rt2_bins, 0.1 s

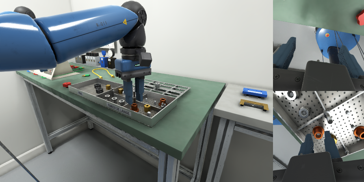R 427 -239 48, 0 0 -100, 94 -34 0, 27. L 342 296 99, 0 0 -100, 0 -100 0, 94. Base. Camera 131 -497 224, 72 60 -36, 64 -77 -2

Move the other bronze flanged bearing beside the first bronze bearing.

0 135 122 132 128 128 121 182 128 128 128 128 128 128 0 128 128 128
